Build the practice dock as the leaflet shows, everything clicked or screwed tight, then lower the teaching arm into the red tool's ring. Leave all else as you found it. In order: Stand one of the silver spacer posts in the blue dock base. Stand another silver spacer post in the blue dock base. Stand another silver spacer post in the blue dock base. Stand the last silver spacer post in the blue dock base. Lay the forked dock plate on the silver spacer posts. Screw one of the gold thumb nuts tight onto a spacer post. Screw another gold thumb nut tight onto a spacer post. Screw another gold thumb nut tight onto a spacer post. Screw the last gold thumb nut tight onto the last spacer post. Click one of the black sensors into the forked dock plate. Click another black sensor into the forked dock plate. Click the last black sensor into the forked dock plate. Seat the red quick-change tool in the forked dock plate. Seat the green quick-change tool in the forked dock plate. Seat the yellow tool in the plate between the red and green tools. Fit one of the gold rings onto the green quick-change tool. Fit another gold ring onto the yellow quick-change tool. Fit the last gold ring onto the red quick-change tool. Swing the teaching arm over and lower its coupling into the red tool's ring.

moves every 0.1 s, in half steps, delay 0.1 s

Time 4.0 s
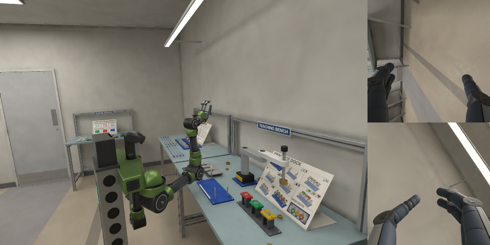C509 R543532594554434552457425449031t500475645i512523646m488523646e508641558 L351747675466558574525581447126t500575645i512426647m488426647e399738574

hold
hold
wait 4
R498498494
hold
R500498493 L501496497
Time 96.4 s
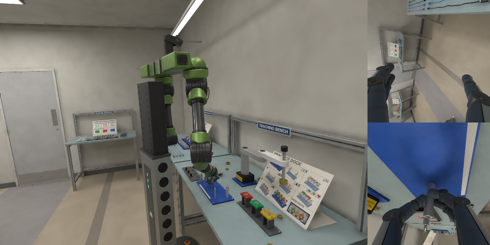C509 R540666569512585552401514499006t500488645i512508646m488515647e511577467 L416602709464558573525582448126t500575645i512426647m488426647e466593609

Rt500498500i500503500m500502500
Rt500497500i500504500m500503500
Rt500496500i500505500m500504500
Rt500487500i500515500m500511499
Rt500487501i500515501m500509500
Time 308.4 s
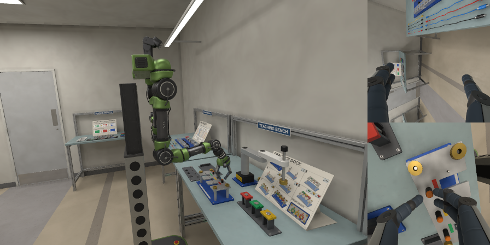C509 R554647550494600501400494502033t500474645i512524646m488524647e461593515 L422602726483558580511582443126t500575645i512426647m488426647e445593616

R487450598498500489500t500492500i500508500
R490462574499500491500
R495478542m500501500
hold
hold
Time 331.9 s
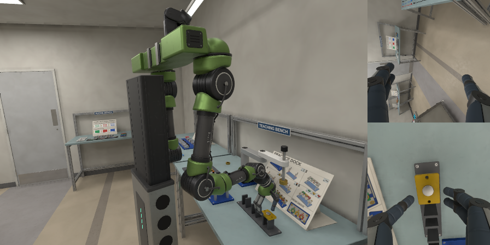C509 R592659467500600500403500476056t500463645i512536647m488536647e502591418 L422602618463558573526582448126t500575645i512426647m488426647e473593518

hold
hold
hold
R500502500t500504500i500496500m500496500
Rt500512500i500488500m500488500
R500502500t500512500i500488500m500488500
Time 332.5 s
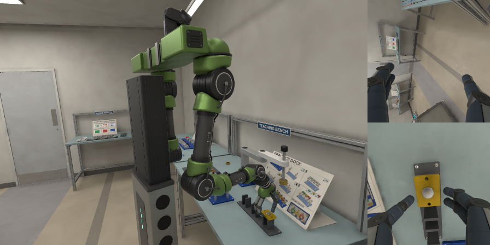C509 R592659467500600500403500476053t500465646i512535647m488535647e502591418 L422602618463558573526582448126t500575645i512426647m488426647e473593518

Rt500503500i500498500m500498500
Rt500510497i500492498m500493498
Rt500521492i500484495m500484495
R499500498t500527489i500479493m500479493
R499498498
R499484498t500526490i500477493m500477493
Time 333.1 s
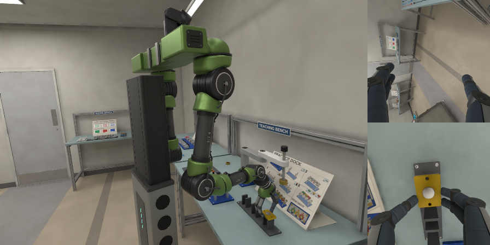C509 R592660467500600500403500476040t500472644i512529646m488529646e502591418 L422602618463558573526582448126t500575645i512426647m488426647e473593518

R499470498i500476493
R499458498
R500456500
R499466498
R500480500
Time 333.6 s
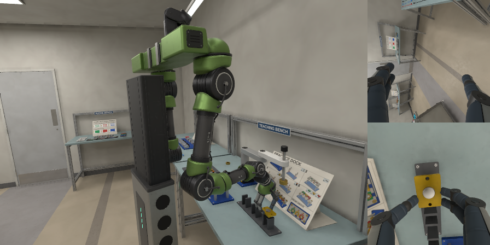C509 R592654467500600500403500476039t500473644i512529647m488529646e501590417 L422602618463558573526582448126t500575645i512426647m488426647e473593518

hold
hold
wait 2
R499498498
R499482498
R499454498
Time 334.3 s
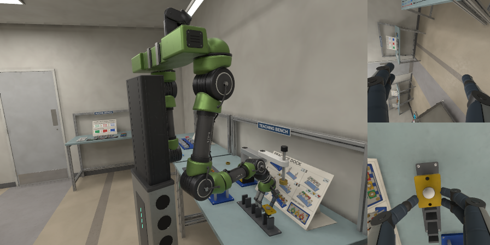C509 R592652467500600500403500476039t500473644i512529647m488529646e501590417 L422602618463558573526582448126t500575645i512426647m488426647e473593518

R488430511
R469420529
R448422555498500501500
R429426577
R420430596499504503500
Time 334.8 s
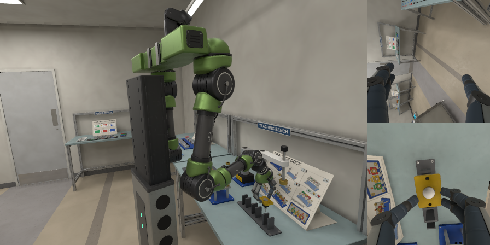C509 R587639472500600500403500476039t500473644i512529647m488529646e503590414 L422602618463558573526582448126t500575645i512426647m488426647e473593518

R417436608499506503500
R417444615499508503500
R416452621499510503500
R416460625499510503500
R416468628499510503500
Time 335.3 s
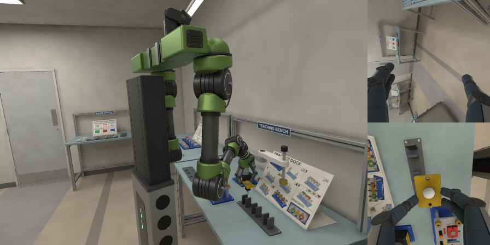C509 R571628494500600499402499480039t500473644i512529647m488529646e517593418 L422602618463558573526582448126t500575645i512426647m488426647e473593518

R418474631499510503500
R419482633
R423488635499506503500
R425496634
R427504635
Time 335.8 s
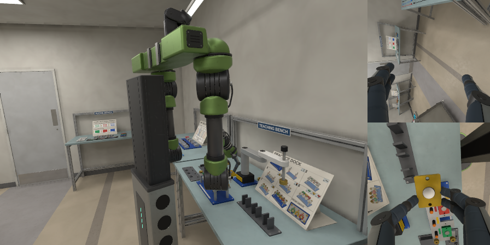C509 R555624521499600498401498486039t500473644i512529647m488529646e524593440 L422602618463558573526582448126t500575645i512426647m488426647e473593518

R429512633
R432522634501498502500
R435532632501494502500
R441546626501490502500
R447558617501486502500
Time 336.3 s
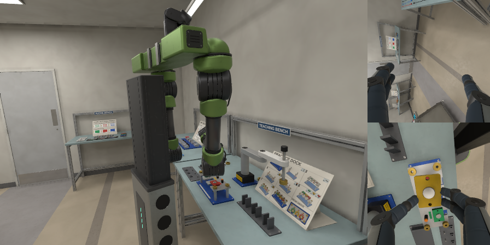C509 R542628548498600497401498485039t500473644i512529647m488529646e523587464 L422602618463558573526582448126t500575645i512426647m488426647e473593518

R460568593501486502500
R473570562501488502500t500525491i500476492
R485570532
R495566511
R498564501
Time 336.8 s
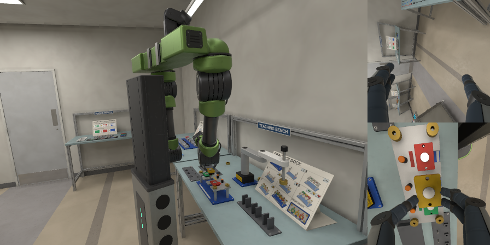C509 R535641564497600497403497477039t500473644i512529646m488529646e521582475 L422602618463558573526582448126t500575645i512426647m488426647e473593518

R501562497
R499552496
R499532496
hold
hold
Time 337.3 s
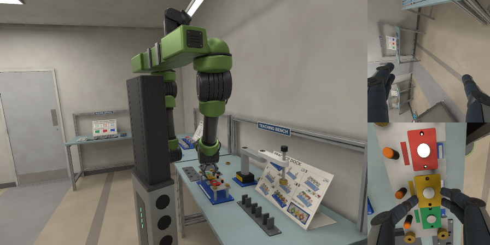C509 R535652564497600497403497477039t500473644i512529646m488529646e521581476 L422602618463558573526582448126t500575645i512426647m488426647e473593518

hold
hold
R501498497502498499500
hold
R501500497
R501500497
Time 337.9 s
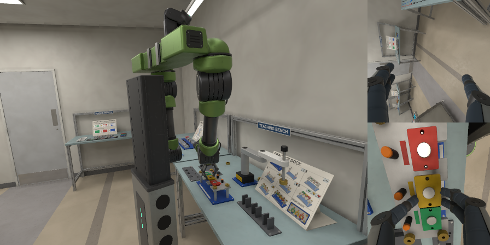C509 R535652564498600498403497476039t500473644i512529646m488529646e521582476 L422602618463558573526582448126t500575645i512426647m488426647e473593518

R501504497
R501506497
R501508497
R501508497
R499506498
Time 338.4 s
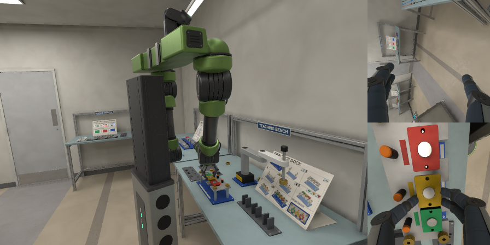C509 R536654564498600498403497476039t500473644i512529646m488529646e521582476 L422602618463558573526582448126t500575645i512426647m488426647e473593518

hold
hold
R498502497500498500500
hold
hold
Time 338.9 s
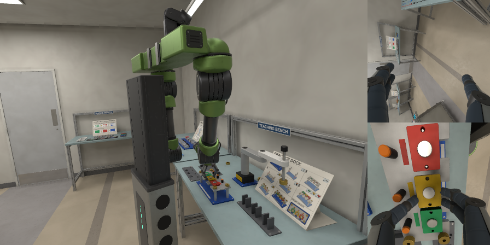C509 R536654564498600498403498476039t500473644i512529646m488529646e521582476 L422602618463558573526582448126t500575645i512426647m488426647e473593518

hold
R501502497t500513497i500487497m500487497
R501500497t500501500i500499500m500499500
Rt500498500i500501500m500501500
R501494497t500497500i500502500m500502500
R501470497t500496500i500503500m500503500
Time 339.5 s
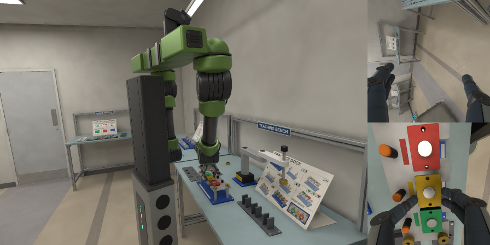C509 R536654564498600498403498475044t500470644i512532647m488532647e521582476 L422602618463558573526582448126t500575645i512426647m488426647e473593518

R508442497t500495501i500504500m500504500
R536422500502502499500t500495501i500503500m500503500
R569420499
R604440492502500496500
R618464485
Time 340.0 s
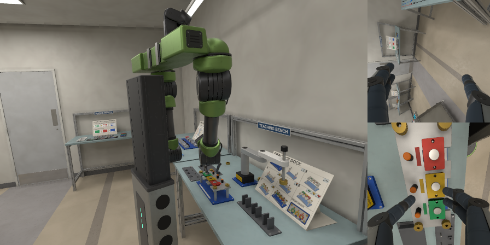C509 R544641564499600499403498476053t500465645i512535647m488535647e524583474 L422602618463558573526582448126t500575645i512426647m488426647e473593518

R592484483
R554494487502500499500
hold
R502498496
hold
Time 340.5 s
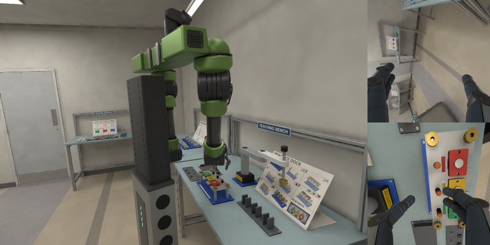C509 R556640562499600500403499476053t500465645i512535647m488535647e528583472 L422602618463558573526582448126t500575645i512426647m488426647e473593518

hold
B501502501
B505506503
B511514506
B517522509
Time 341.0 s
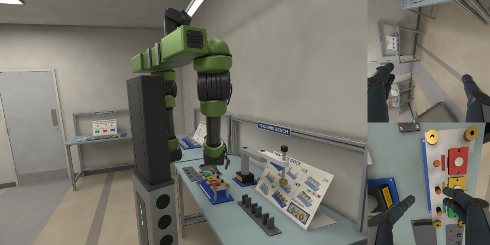C509 R556639565500600500403500475053t500465645i512535647m488535647e528583476 L421601620462558573526582449126t500575645i512426647m488426647e473593521

B523530512
B528536515
B533542518
B537547520
B540551522
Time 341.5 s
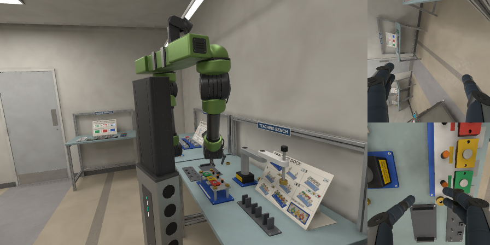C509 R554639594500600500405500470053t500465645i512535647m488535647e531583503 L416602641458558570529582450126t500575645i512426647m488426647e474593544

B541555523
B543557524
B544559525
B545558525
B544558524
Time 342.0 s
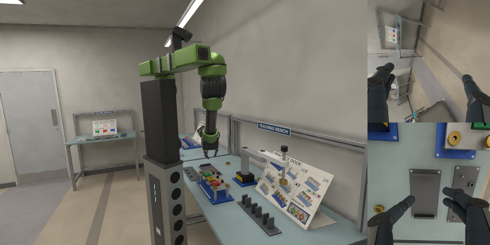C509 R547640637500600499408500462053t500465645i512535647m488535647e532583543 L406602672452558566533582453126t500575645i512426647m488426647e472593580

B542555523
B539552522
B537547521
B533543519
B529537516
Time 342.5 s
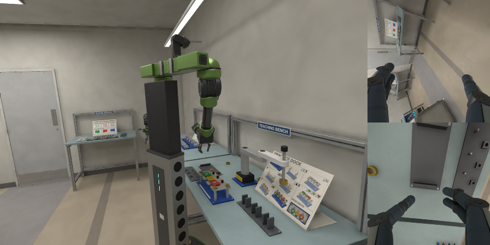C509 R538640674500600499411500454053t500465645i512535647m488535647e531583579 L395602698448558562537582455126t500575645i512426647m488426647e468593611

B523530513
B518523510
B512516506
B506508503
hold
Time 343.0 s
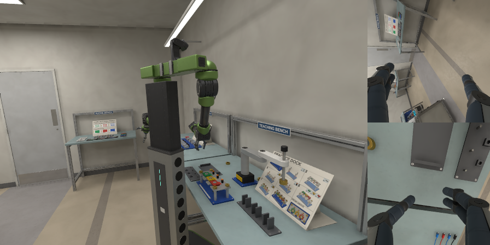C509 R533640689500600499412500452053t500465645i512535647m488535647e529584594 L389602709446558561538581457126t500575645i512426647m488426647e465593624

hold
hold
hold
hold
hold
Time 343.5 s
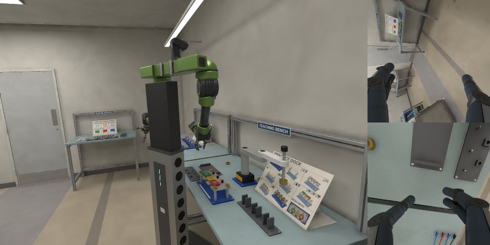C509 R534639689500600500412500452053t500465645i512535647m488535647e529583595 L389602708446558561538582457126t500575645i512426647m488426647e465593624

hold
hold
hold
hold
hold
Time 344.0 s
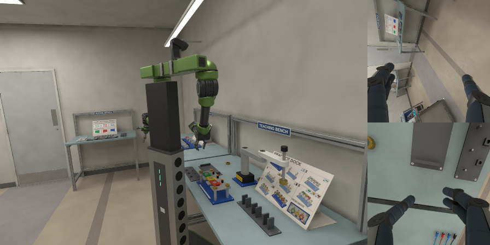C509 R534639689500600500412500452053t500465645i512535647m488535647e529583595 L389602708446558561538582457126t500575645i512426647m488426647e465593624

hold
R542512493
R585526486
R622538480499500503500
R633542479
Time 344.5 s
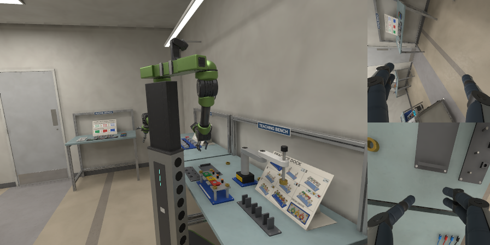C509 R543643688500600499412499452053t500465645i512535647m488535647e533584593 L389602709446558561538582457126t500575645i512426647m488426647e465593624

R635542478499500503500
R636542479
R635542481500500500500
R636542479500500500500
R636542479
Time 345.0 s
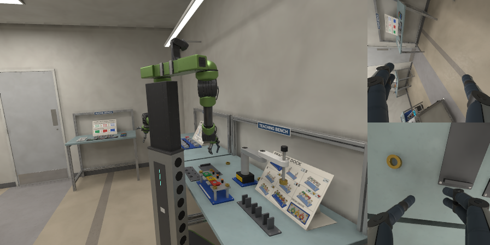C509 R570652684498600498413497452053t500465645i512535647m488535647e541585592 L389602708446558561538582457126t500575645i512426647m488426647e465593625

R633542479501500502500
R625540480
R610536483
R579536487500500500500
R546538490
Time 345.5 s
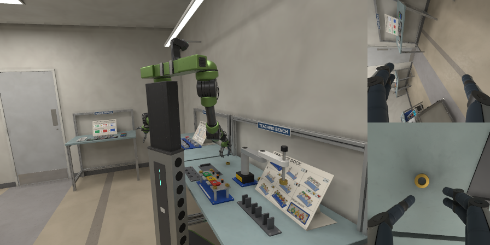C509 R594660681496600498413496452053t500465645i512535647m488535647e551582595 L390602708446558561538582457126t500575645i512426647m488426647e465593625

R520530494
hold
hold
hold
hold
R500520493
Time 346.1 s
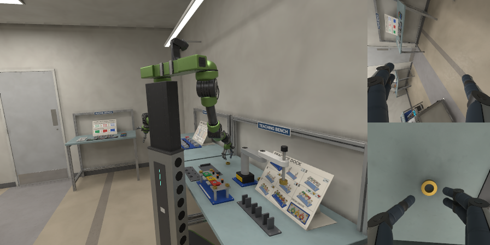C509 R597664680497600498413496452053t500465645i512535647m488535647e552581596 L389602708446558561538582457126t500575645i512426647m488426647e465593625

R500542490
R500560490502502499500
R500560493
R499544496
hold
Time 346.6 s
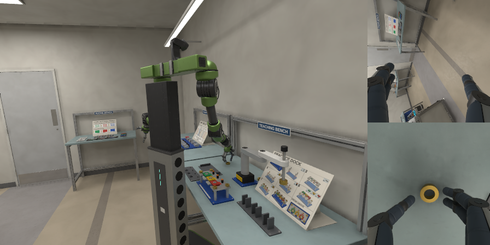C509 R597673679497600498412496452053t500465645i512535647m488535647e554578600 L389602708446558561538582457126t500575645i512426647m488426647e465593625

hold
hold
R499498496
hold
hold
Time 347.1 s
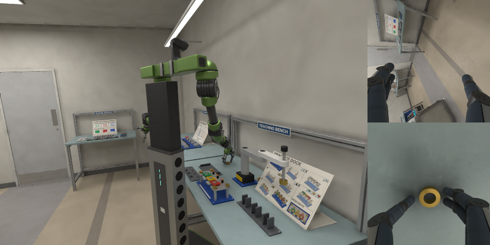C509 R597675679497600499412497452053t500465645i512535647m488535647e554578600 L389602708446558561538582457126t500575645i512426647m488426647e465593625

hold
R499498498500498500500t500508500i500491500m500492500
R498498497t500512500i500488500m500488500
Rt500512500i500488500m500488500
Rt500504499i500496499m500497499
Rt500514495i500490497m500489497
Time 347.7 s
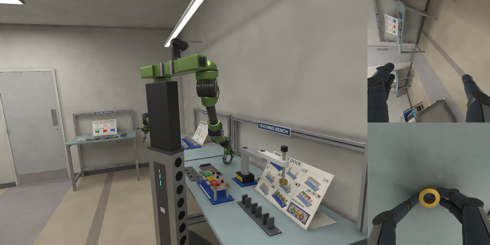C509 R597675679497600499413497452035t500473646i512525647m488526647e554578600 L389602708446558561538582457126t500575645i512426647m488426647e465593625

Rt500526489i500480493m500479493
Rt500533484i500474490m500473490
Rt500531485
Ri500473489m500472489
R501496497
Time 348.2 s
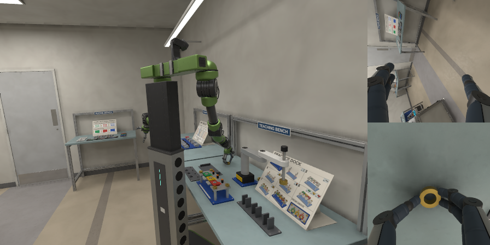C509 R597675679497600498413497452031t500477644i512525646m488526646e554578600 L389602708446558561538582457126t500575645i512426647m488426647e465593625

R501486497
R501474497
R499466498
R499462498
R499472498
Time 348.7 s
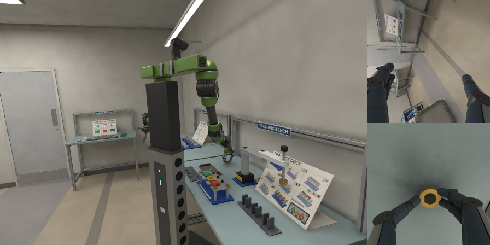C509 R597671679497600499413497452031t500477644i512525646m488526646e553580597 L389602708446558561538582457126t500575645i512426647m488426647e465593625

hold
R501494497
hold
hold
hold
R480484475498504501500
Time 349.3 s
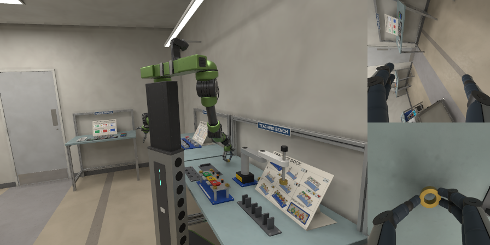C509 R597669679497600498413497452031t500477644i512525646m488526646e553581596 L389602708446558561538582457126t500575645i512426647m488426647e465593625

R461470449498506501500
R437456422498508501500
R424450407500508500500
R414444399500508500500
R410444394
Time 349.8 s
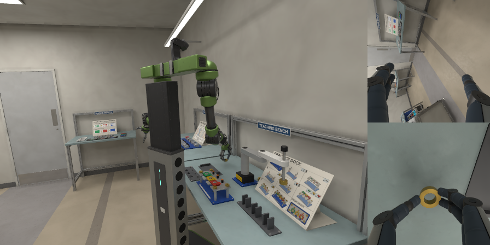C509 R585661666497600498410497456031t500477644i512525646m488526646e544589578 L389602708446558561538582457126t500575645i512426647m488426647e465593625

R409442395499504503500
R409444392
R409444392498500504500
R410446390497498502500
R411448389497496502500
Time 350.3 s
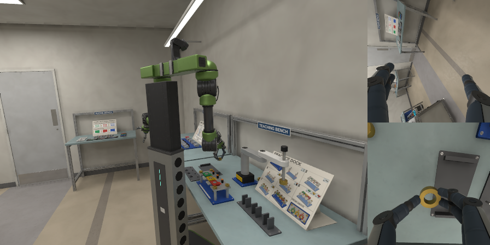C509 R567650645496600498410496457031t500477644i512525646m488526646e535594554 L390602708446558561538582457126t500575645i512426647m488426647e465593625

R412450386
R414454385499494503500
R416458381499494503500
R421466377499494503500
R423472373497494502500t500529487i500472489m500471489
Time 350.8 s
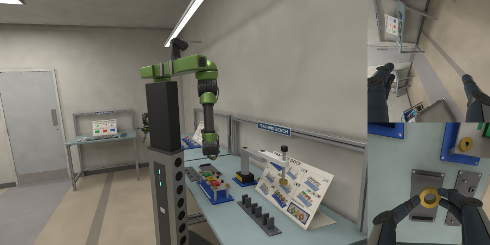C509 R550641623495600498411495454031t500477644i512525646m488526646e534591529 L389602708446558561538582457126t500575645i512426647m488426647e465593625

R428482370497494502500
R433490367497494502500
R439502362
R448514361
R462526366
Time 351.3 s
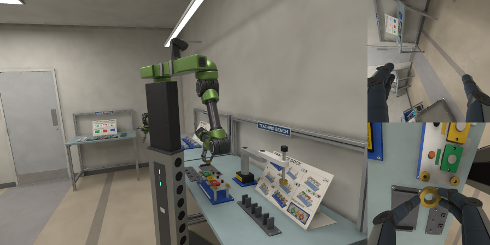C509 R536639596495600497413494451031t500477644i512525646m488526646e548581507 L389602708446558561538582457126t500575645i512426647m488426647e465593625

R472536378499500503500
R486544408
R493546440
R499536470498502501500
hold
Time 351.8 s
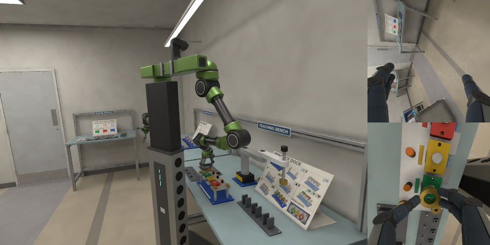C509 R533647579494600497413493451031t500477644i512525646m488526646e569572503 L390601708445558561538582457126t500575645i512426647m488426647e465593625

hold
hold
hold
hold
hold
hold
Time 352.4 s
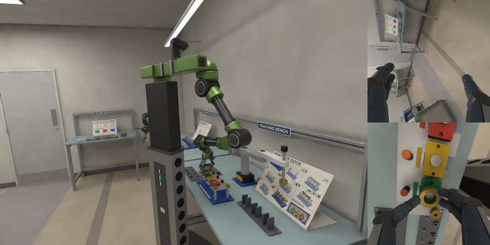C509 R533648578494600496413493452031t500477644i512525646m488526646e569572503 L390601708446558561538582457126t500575645i512426647m488426647e465593625

R498500501
hold
R498500501
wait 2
R498504501
R496508501503500501500
hold
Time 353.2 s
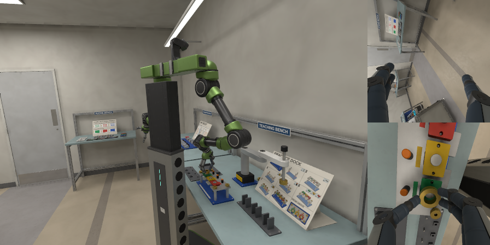C509 R533648579494600497413493452031t500477644i512525646m488526646e569572504 L390602708446558561538582457126t500575645i512426647m488426647e465593625

hold
hold
R499500498
hold
hold
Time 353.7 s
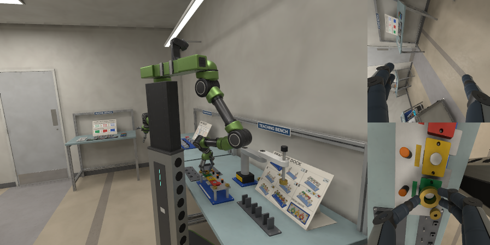C509 R532649579493600498413493452031t500477644i512525646m488526646e570572504 L390602708446558561538582457126t500575645i512426647m488426647e465593625

R499502498
hold
R499504498t500529488m500471488
hold
R499506498
R500508500
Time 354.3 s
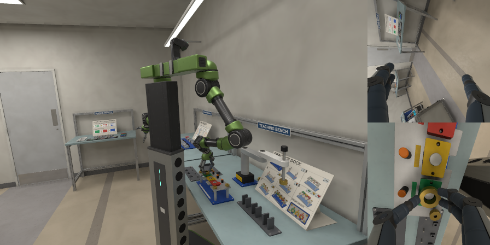C509 R532650578493600498413493452031t500476644i512524646m488525646e571572505 L390602708446558561538582457126t500575645i512426647m488426647e465593625

R500508500
hold
hold
hold
R499508498
R499514498
